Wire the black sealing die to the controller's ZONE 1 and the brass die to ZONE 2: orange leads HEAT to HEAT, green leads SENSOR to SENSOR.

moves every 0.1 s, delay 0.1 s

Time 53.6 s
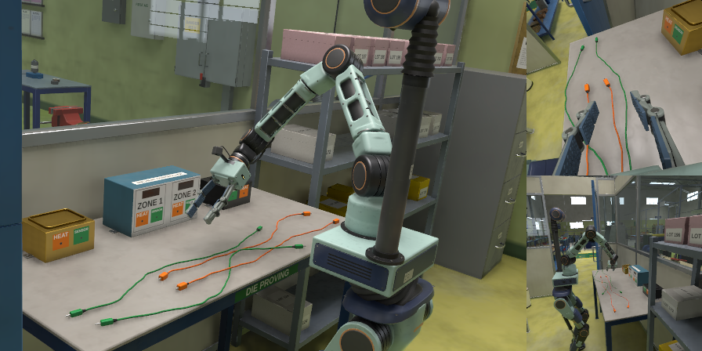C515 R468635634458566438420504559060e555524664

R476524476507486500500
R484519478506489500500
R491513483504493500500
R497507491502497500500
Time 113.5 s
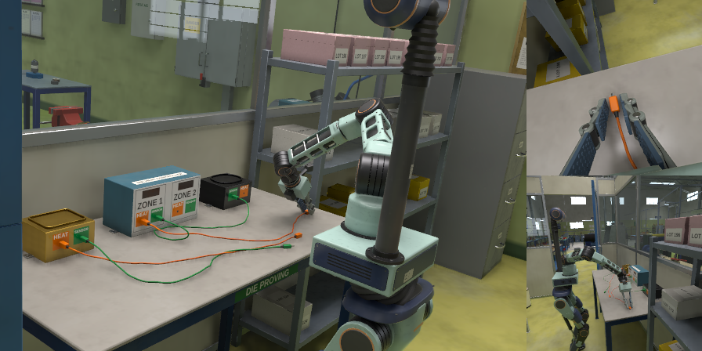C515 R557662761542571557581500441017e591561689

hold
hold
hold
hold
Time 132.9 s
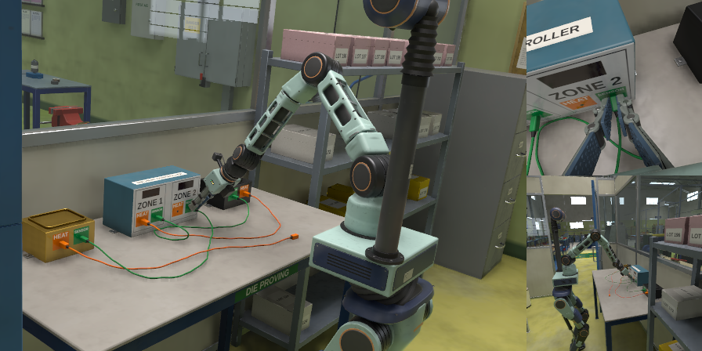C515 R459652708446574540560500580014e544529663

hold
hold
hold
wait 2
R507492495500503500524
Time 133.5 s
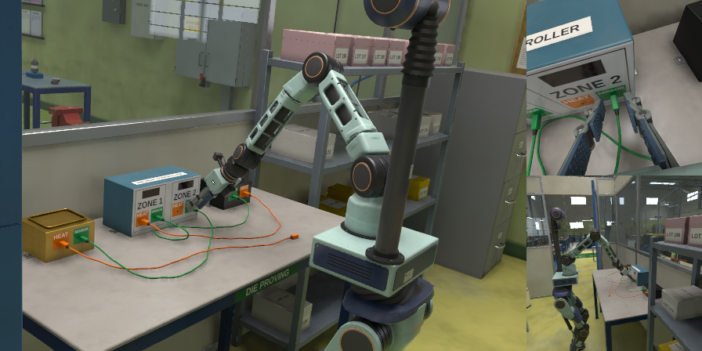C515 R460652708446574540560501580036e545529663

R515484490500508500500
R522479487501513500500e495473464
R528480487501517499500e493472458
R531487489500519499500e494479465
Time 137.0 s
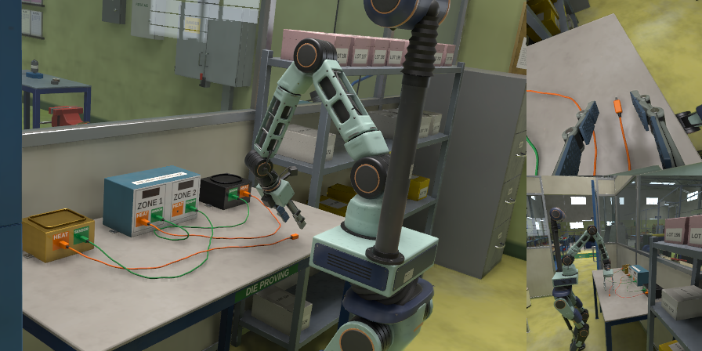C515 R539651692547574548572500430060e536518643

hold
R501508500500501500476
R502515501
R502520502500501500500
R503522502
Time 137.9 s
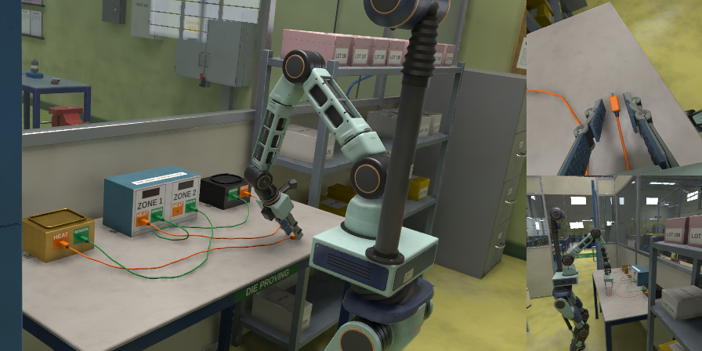C515 R541662694548574548571500429036e530527648

hold
R500500500499501500464
hold
R500500500500500500500
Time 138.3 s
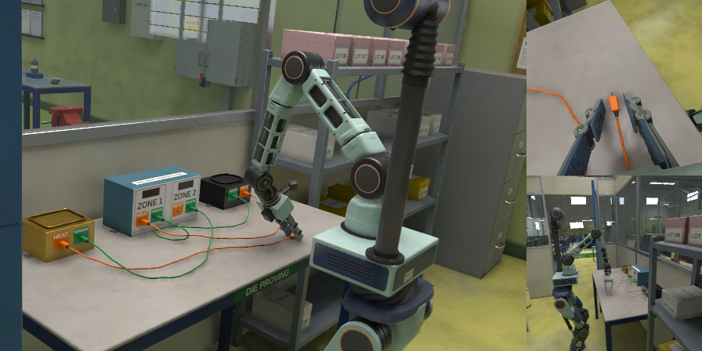C515 R541662694548574547570500429036e530527649

hold
hold
hold
hold
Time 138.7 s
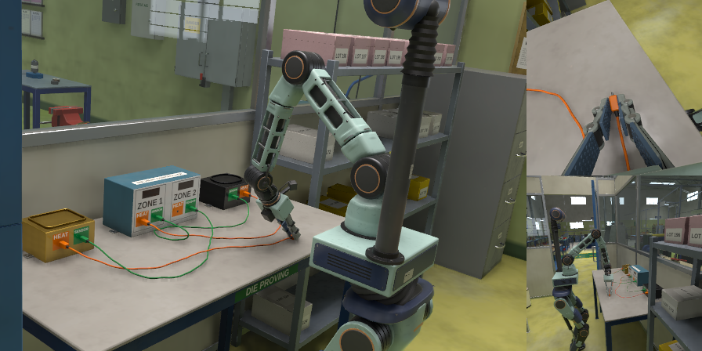C515 R541662694548574547570500429014e530527649

hold
hold
hold
R497490500500496500500
R494479499500492500500
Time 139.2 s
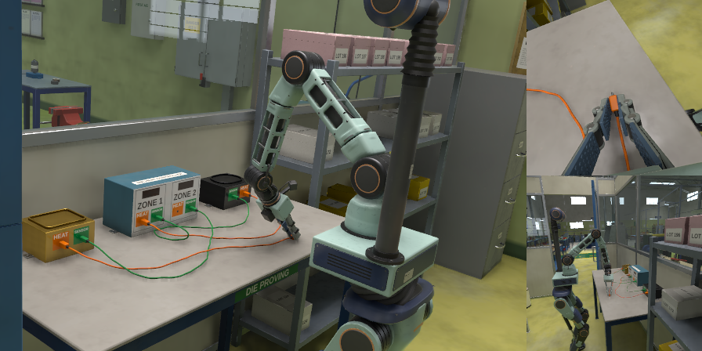C515 R541662694548574547570500429013e530527649

R490472498500488500500e517477486
R484471498500485500500
R477479498500483500500
R472489497500483500500
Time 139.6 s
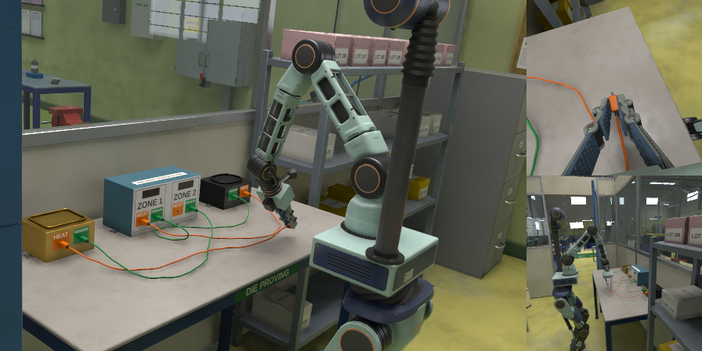C515 R536652693539574554582500442013e536517642

R470496496500483499500
R469499496500482500500
R468500496500482500500
R468500495500482500500
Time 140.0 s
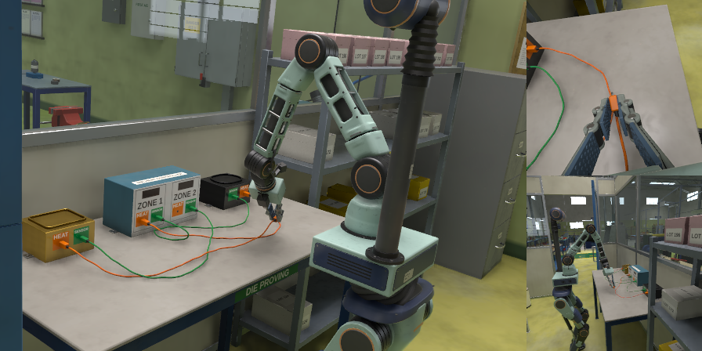C515 R523649692523574563594499466013e536515637

R468500495500483501500
R468500495500483501500
R469500496500482500500
R469500496500482500500
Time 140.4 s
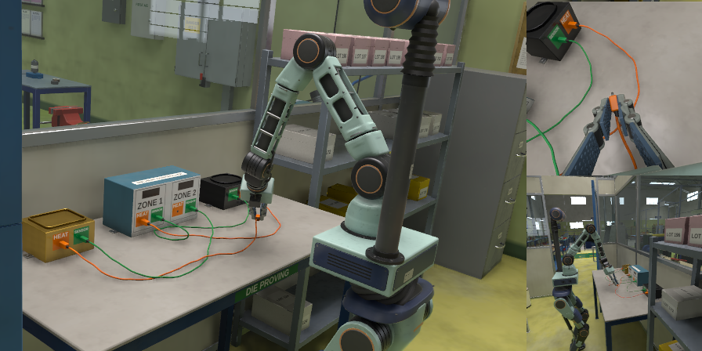C515 R509649691506574567600500491013e535515635

R469500495500482501500
R469500495500483501500
R469500495500483500500
R469500496500482500500
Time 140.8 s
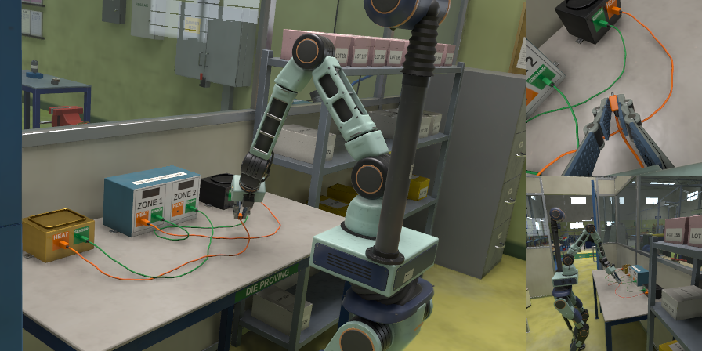C515 R495649689488574566598500519013e534515635

R468500496499482501500
R468500495499483501500
R470500495500483500500
R469500495500482500500
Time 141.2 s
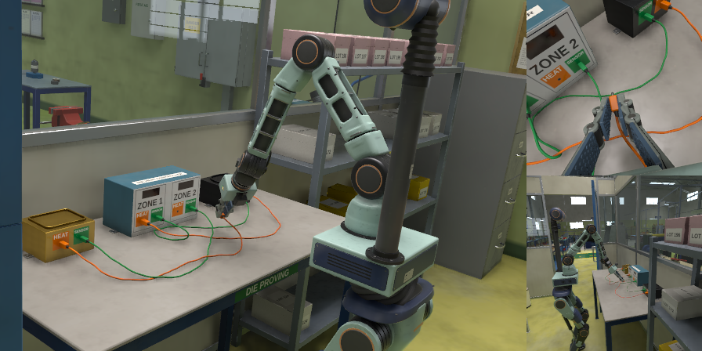C515 R481649688471575560590500544013e534516637

R469500496500482500500
R469501499500483501500
R469504504500484501500
R471508509500485501500
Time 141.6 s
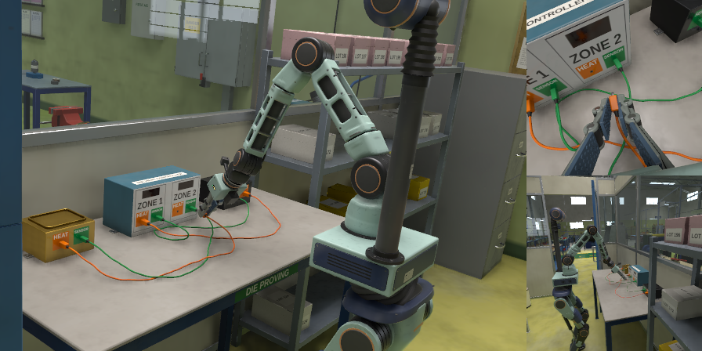C515 R467649687456574550575499566013e535518642

R476508511499488501500
R482507511499492500500
R487504509500495500500
R492501506
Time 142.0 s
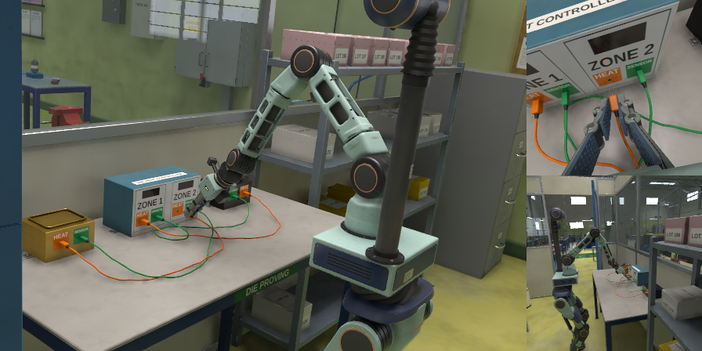C515 R456652691448575541562500579013e535524650

R496499504
R499500501
hold
hold
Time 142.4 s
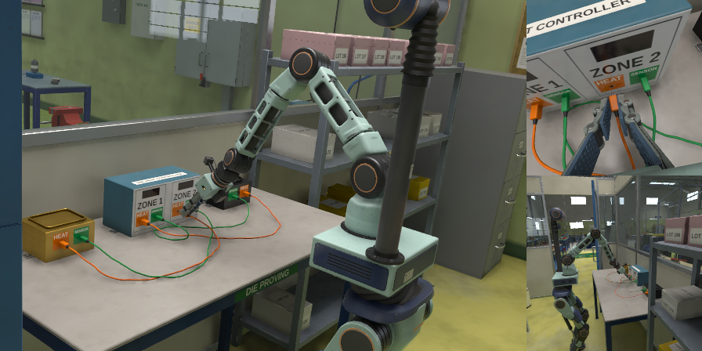C515 R454653693447574541560500580013e534526652

hold
hold
R498500503
R495499505
R494500506
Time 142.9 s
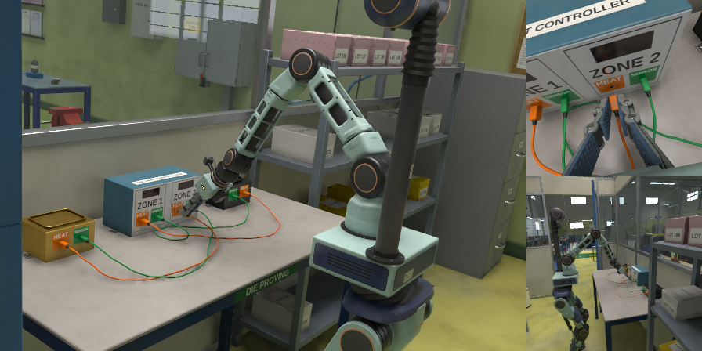C515 R454653694447574541561500580013e534526652

R494500505
R494500504
R494499504
R492499506500500501500
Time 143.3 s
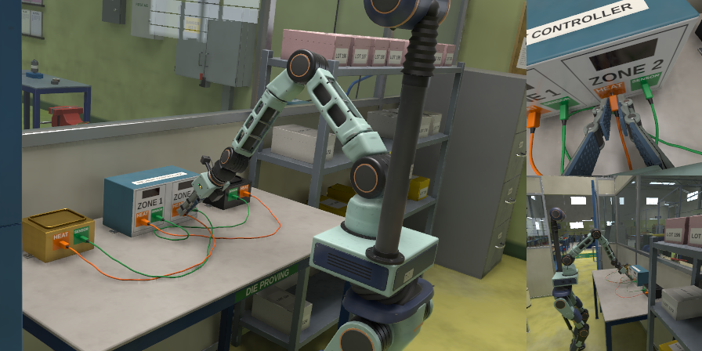C515 R451653696447575540561500580013e533527652

R490500508501500502500
R489500508502500503500
R489499508
R488499509
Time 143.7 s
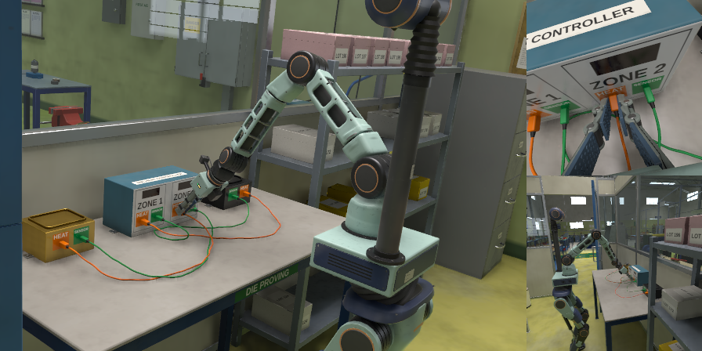C515 R450653697447574540560500580013e533528653

R487499510503500503500
R486499511
R485499511
hold
R486499510
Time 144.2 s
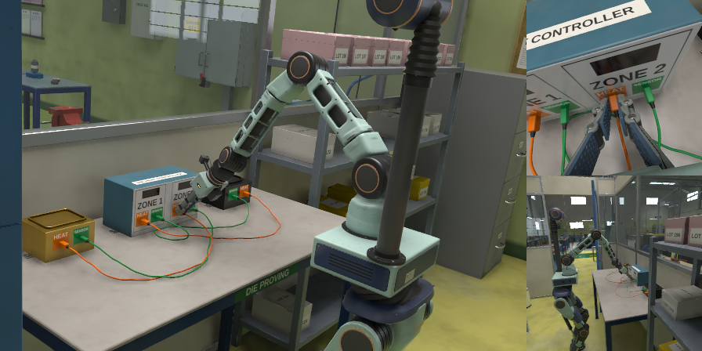C515 R450653697447575540560500580013e532528653

R490499508502500502500
R494499505501500501500
R499499502
R502499499500500500500
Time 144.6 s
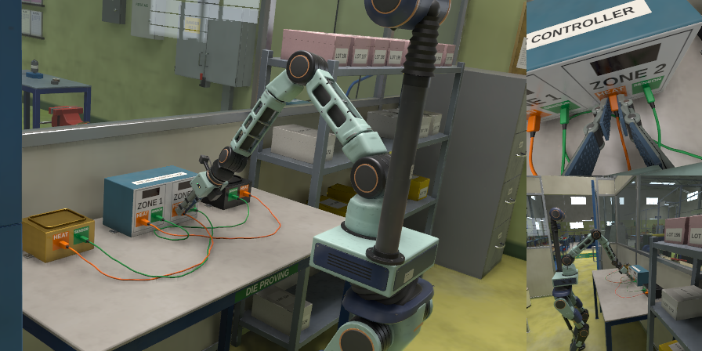C515 R450653697447575540560500580013e532528652

R503499499
hold
hold
R503499498500501500522
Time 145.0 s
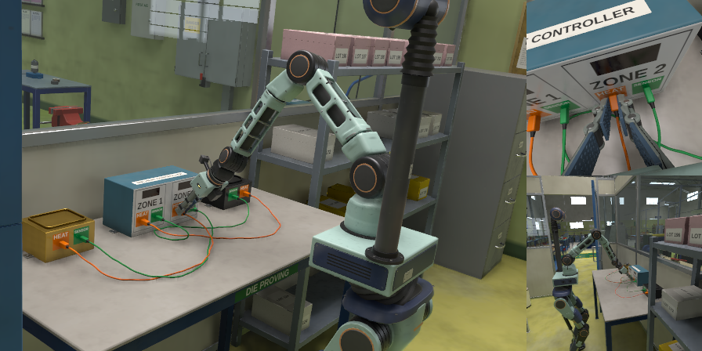C515 R450653697447575540560500580013e533528653

hold
hold
hold
hold
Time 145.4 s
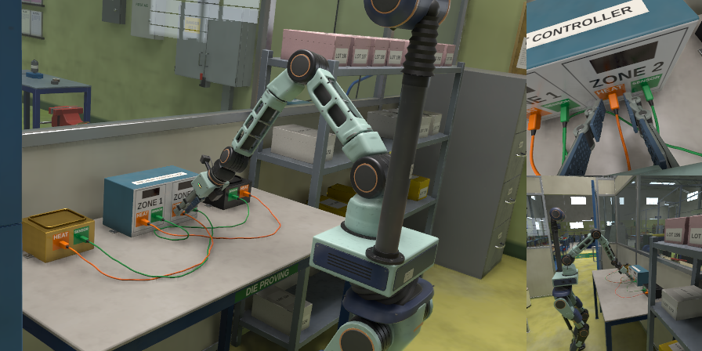C515 R451652696447574541561500579036e533527652

R500500500
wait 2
R505493496
R511485492
R518475488
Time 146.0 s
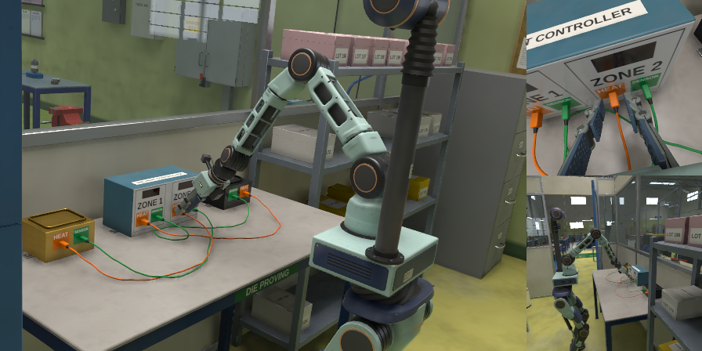C515 R452650695447574540561500579036e534526652

R523469484e523470478
R526465481e526467472
R526464481e529468470
R526464482e531470469
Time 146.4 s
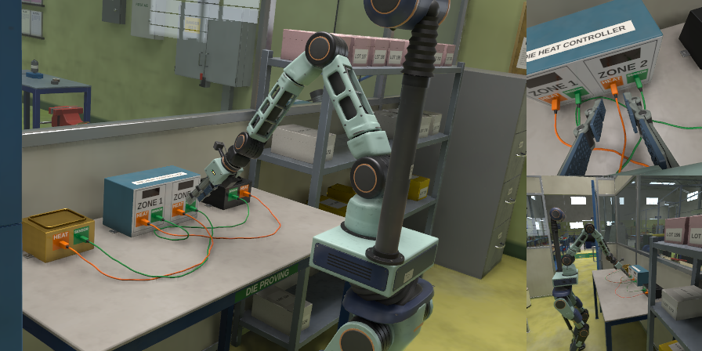C515 R462637687447574541561500579036e543514643

R524467482e530474468
R518475486e523482473
R512484491e516489481
R506492496e508495490
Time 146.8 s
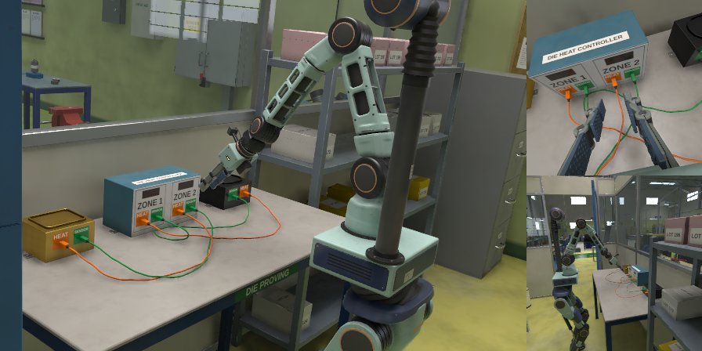C515 R472624680447574541561500579036e555503629

Re502498497
hold
hold
hold
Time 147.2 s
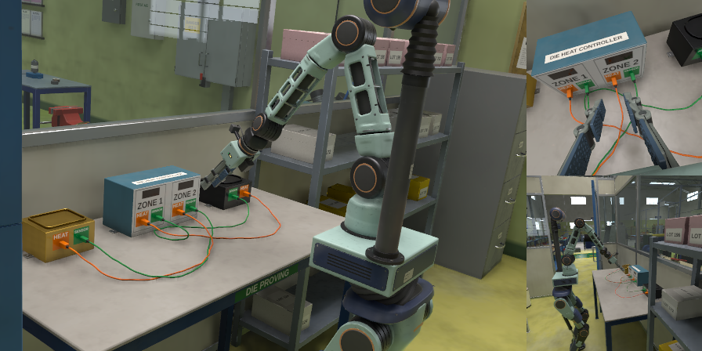C515 R473623679447575541561500579036e557501627

hold
hold
hold
hold
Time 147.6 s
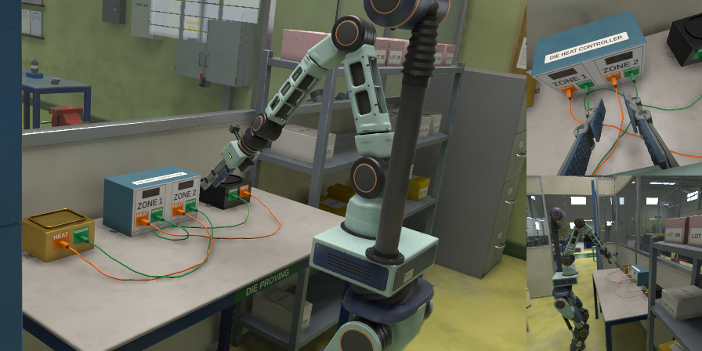C515 R473623679447575541561500579036e557501627

hold
hold
hold
hold
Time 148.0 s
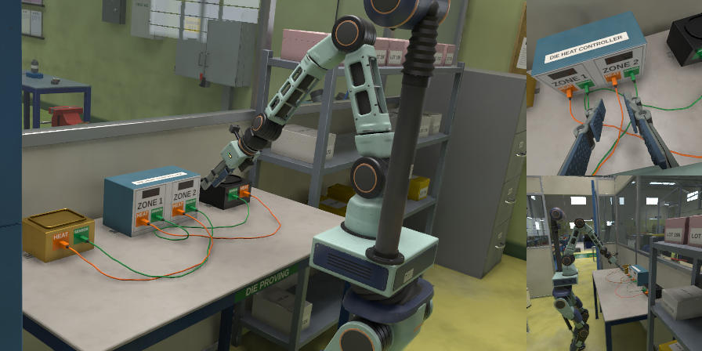C515 R473623679447575541561500579036e557501627

done
